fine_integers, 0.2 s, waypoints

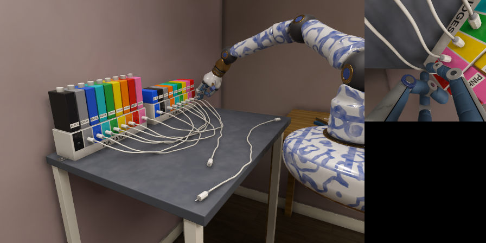R 724 -280 54, 57 2 -82, 82 4 57, 17, tips 0 28 102, 10 4 147, -10 4 147. Base. Camera 36 803 352, 57 -76 -31, -81 -59 -4
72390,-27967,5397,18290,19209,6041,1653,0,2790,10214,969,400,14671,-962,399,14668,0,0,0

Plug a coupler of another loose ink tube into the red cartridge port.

72337,-27988,5379,18296,19212,6034,1047,0,2795,10177,-631,-99,13831,642,-153,13825,-11,-2,-1
